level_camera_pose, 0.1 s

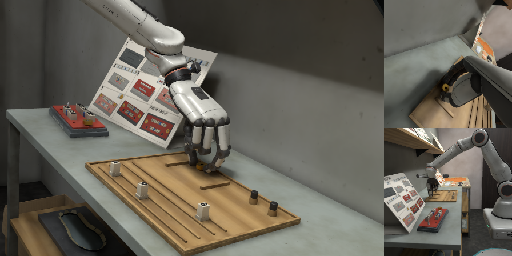R 68 358 988, 2 100 -1, 77 -2 -63, 29, tips 21 41 177, 34 92 178, 9 92 178, -14 57 93, -30 55 85. Base. Camera 388, 3 27 96, 99 -12 0
R517589497502600499577498437029t500500500i500500500m500500500r500500500l500500500 B500500500

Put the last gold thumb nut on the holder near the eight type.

R517590497502600499577498437029
